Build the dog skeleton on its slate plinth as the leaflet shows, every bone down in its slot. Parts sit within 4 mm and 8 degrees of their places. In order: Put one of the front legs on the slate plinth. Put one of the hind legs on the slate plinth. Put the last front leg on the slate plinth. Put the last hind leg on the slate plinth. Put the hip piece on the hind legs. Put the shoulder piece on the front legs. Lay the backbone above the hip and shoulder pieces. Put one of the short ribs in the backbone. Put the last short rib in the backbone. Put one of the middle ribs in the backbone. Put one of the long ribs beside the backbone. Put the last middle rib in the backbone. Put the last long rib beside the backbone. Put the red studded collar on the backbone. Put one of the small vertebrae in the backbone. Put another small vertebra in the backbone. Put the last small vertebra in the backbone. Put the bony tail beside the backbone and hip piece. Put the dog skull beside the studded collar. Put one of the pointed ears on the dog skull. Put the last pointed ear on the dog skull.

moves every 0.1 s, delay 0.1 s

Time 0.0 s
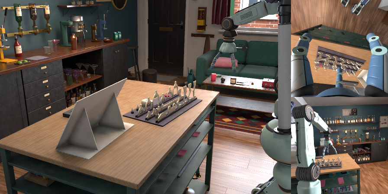C519 R617601678499600501430500428142t500418647i571541647m429541647e672513615

hold
R500496500
R499489501e500490500
R499482501e500480501
R498481502e500475501
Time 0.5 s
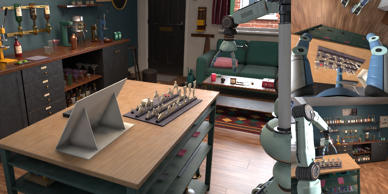C519 R618598677499600501430500428142t500418647i571541647m429541647e672512614

R499490501e499482501
R502498499
R503501497
hold
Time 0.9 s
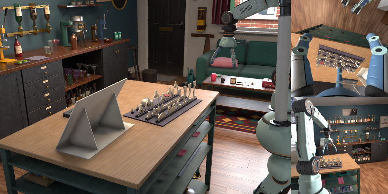C519 R617595678500600500430500428142t500418647i571541647m429541647e671505615

hold
hold
R499501501501502500500t500507500i494497500m506497500
R500501500503504500500t500512500i490494500m510494500
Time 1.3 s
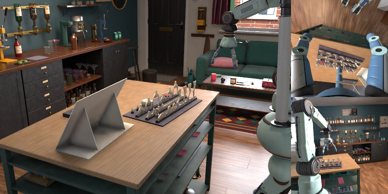C519 R617594678499600501429500429142t500420647i570540647m430540647e672505615

R500502499506507500500t500511500i490494500m510494500
R500503499508511500500t500509499i491495499m509495499
R500504499509513499500t500506500i491495500m509495500
R500505499510514499500t500505500i490495500m510495500
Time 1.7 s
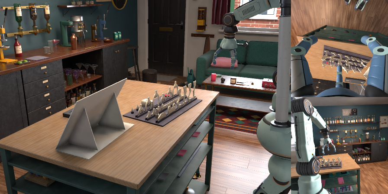C519 R618596678501599512420508441116t500433647i557533647m443533647e674505612

R499505499511514500500t500506500i490494500m510494500
R499505499511514500500t500507500i490494500m510494500
R499505499511515499500t500508500i490494500m510494500
R500505499511515499500t500508500i490494500m510494500
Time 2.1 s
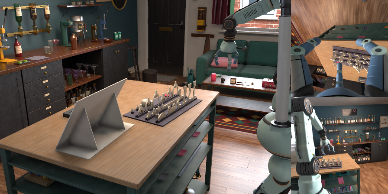C519 R617598678506596527409516461093t500441647i545526647m455526647e677505611

R499505499510515500500t500508500i490494500m510494500
R500505499510514500500t500508500i490494500m510494500
R500504500510514499500t500508500i489494500m511494500
R499505499510514499500t500511500i489494500m511494500
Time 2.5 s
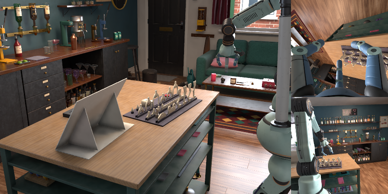C519 R618600678514591539404521485068t500451647i534519647m466519647e675505613

R499505499510514500500t500512500i489494500m511494500
R499505500511514500500t500512500i489494500m511494500
R499505500511514500500t500512500i495497500m505497500
R499505499510514500500t500513500i495497500m505497500
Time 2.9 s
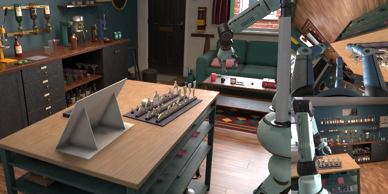C519 R618602678522585548403522506043t500463647i523513647m477513647e672505615

R499505499510514499500t500513500i496498500m504498500
R499505500510514499500t500503499i495497498m505497498
R499506500510514500500t500510496i484491493m516491493
R499506500510514500500t500504499i495497498m505497498
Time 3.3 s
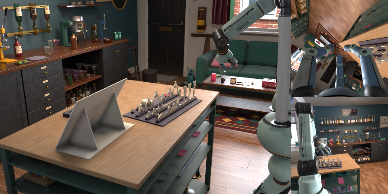C519 R617604678535576554407520532024t500476646i515509645m485509645e662506619

R499505500511515499500t500512496i489493494m511493494
R499505500510515499500t500499502i508504503m492504503
R499506500510514500500t500498502
R499506500511514500500
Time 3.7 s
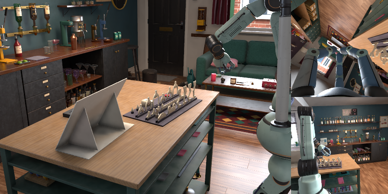C519 R617606678547568556416515552013t500482645i511506643m489506643e654508622

R499506500511515499500i504503502m496503502
R499505500510514499500
R499505500510513500500
R500505500509512500500
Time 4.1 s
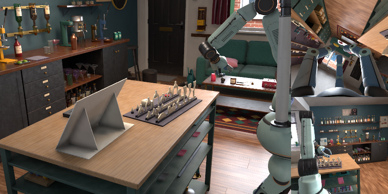C519 R617608678560558554431505572025t500479647i518511646m482511646e641513626

R500504500506509500500
R500502501504506500500
hold
hold
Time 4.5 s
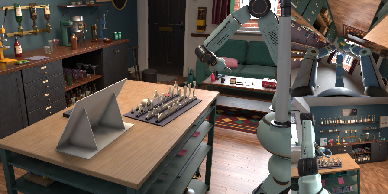C519 R618609678566555552438500579026t500479647i518511646m482511646e637515627

hold
B500499503
B501496511
R500500500 B502491523
B503486536
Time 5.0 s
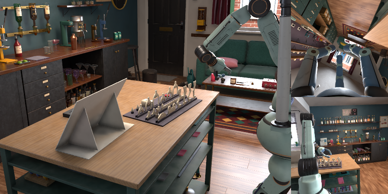C519 R617609677565554553437500578026t500479647i518511646m482511646e637515627

B504482547
B506478556
B507475563
B507473570
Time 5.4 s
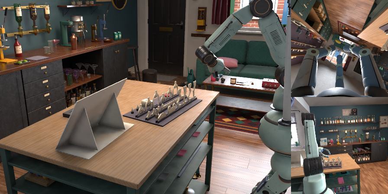C519 R613609676557554561427500569026t500479647i518511646m482511646e639515629

B507472575
B508471578
B508470577
B508470576
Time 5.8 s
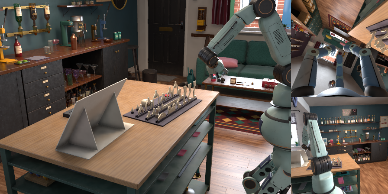C519 R605609671540554573412500548026t500479647i518511646m482511646e642515633

B508473572
B507475567
B506478559
B505481549
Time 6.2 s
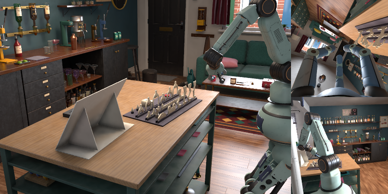C519 R599609666524555580404500529026t500479647i518511646m482511646e644515636

B504485539
B502490527
B501494515
B500497507
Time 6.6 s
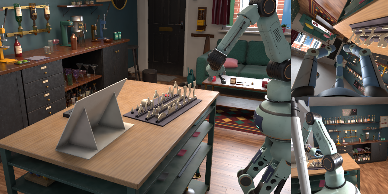C519 R597609664516555582402500519026t500479647i518511646m482511646e645515637

B498497510
B496493521
B493489533
B491484545
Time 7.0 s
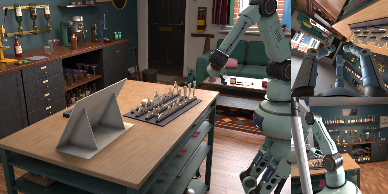C519 R597609661512554583401500514026t500479647i518511646m482511646e647515638

B490481555
B489478563
B488476569
B487474574
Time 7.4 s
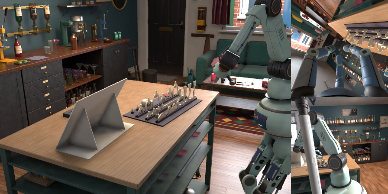C519 R602609655497554584400500497026t500479647i518511646m482511646e655515641

B487473577
B487473578
B487473578
B487474574
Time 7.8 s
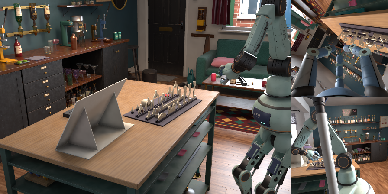C519 R609609648478554581403500474026t500479647i518511646m482511646e664515646

B488476569
B489479562
B491482554
B492485545
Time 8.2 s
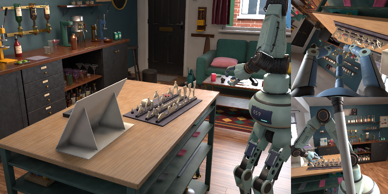C519 R616609643462555575411500455026t500479647i518511646m482511646e670515652

B494488534
B496492522
B498497510
B497499507
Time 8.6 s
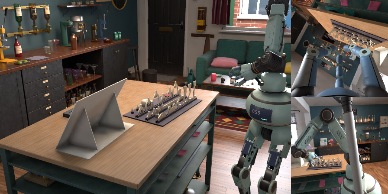C519 R620609642456555571415500448026t500479647i518511646m482511646e672515655

B494498514
B490496526
R501500503500500500500 B486495539
B482493550
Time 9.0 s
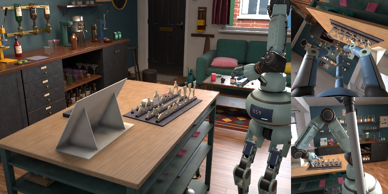C519 R624609640452555569418500443026t500479647i518511646m482511646e677516657

B478491560
R500499501 B475490567
B474489572
B473488575
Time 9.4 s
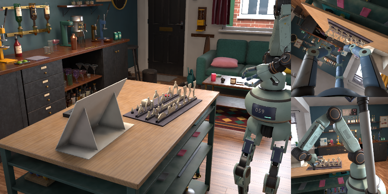C519 R637609638442554560428500430026t500479647i518511646m482511646e686516662

B472488577
B472488577
B473488574
B475489569
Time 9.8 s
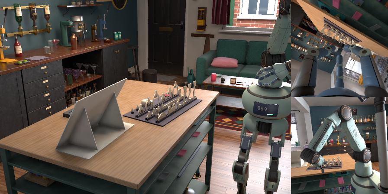C519 R659609640428554543448500414026t500479647i518511646m482511646e700516677

B477491563
B480492555
B483493546
B487495535
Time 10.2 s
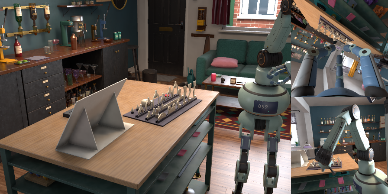C519 R673609644421554529465500406026t500479647i518511646m482511646e707515687

B492497523
B496499511
B493500502
B481501499
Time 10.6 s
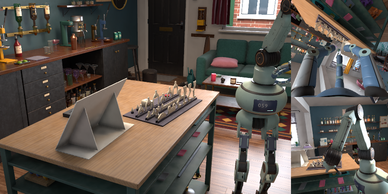C519 R677609646420554525471500404026t500479647i518511646m482511646e708515691

B466501499
B452501500
B444502500
B442502500
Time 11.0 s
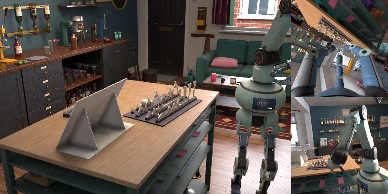C519 R679609658420554525470500405026t500479647i518511646m482511646e710516702

B447502499
B457501499
B469501500
B485500500
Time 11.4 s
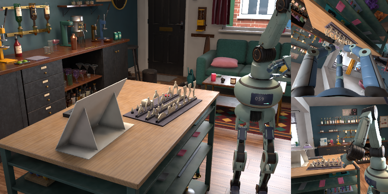C519 R684609682420554525470500405026t500479647i518511646m482511646e715515725

B496500503
B498500509
B493500517
B487500525
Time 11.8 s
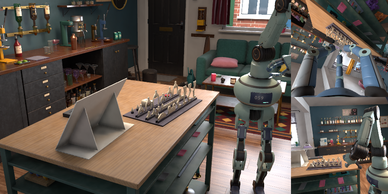C519 R686609684420554524472500404026t500479647i518511646m482511646e717515731

B483500533
B480499540
B476499547
B473499554
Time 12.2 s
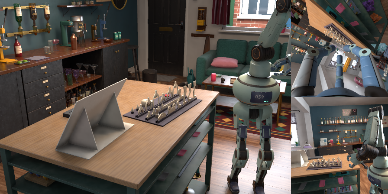C519 R696609691417554515482500402026t500479647i518511646m482511646e722515740

B471498560
B468498565
B466498570
B463498575
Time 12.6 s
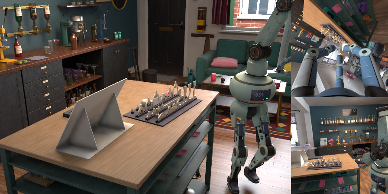C519 R711609703416554500500500400026t500479647i518511646m482511646e728515757

B461497579
B461497580
B460497582
B459497584
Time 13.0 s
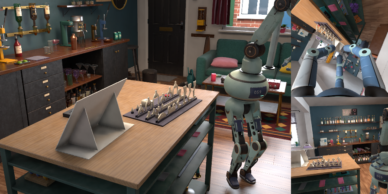C519 R728609723418554480524500403026t500479647i518511646m482511646e731516780

B459497584
B460497582
B461497581
B461497580
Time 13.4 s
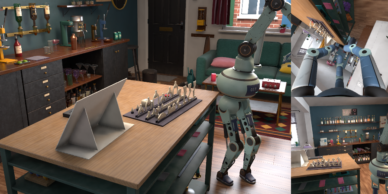C519 R739609748426554460548500412026t500479647i518511646m482511646e728516803

B462497577
B464497573
B467498569
B469498564
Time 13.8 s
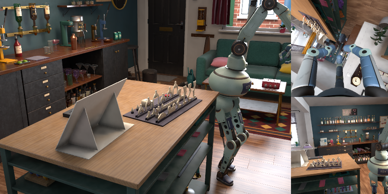C519 R743609769436554446564500423026t500479647i518511646m482511646e723516819

B472498558
B475499551
B478499545
B481499538
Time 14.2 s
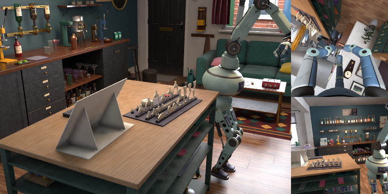C519 R744609787446554436577500436026t500479647i518511646m482511646e715515833

B485500530
B489500523
B494500514
B497500506
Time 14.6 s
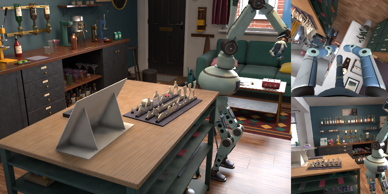C519 R742609798453554431583500444026t500479647i518511646m482511646e709515840

B493501501
B482502499
B468503499
B455503500
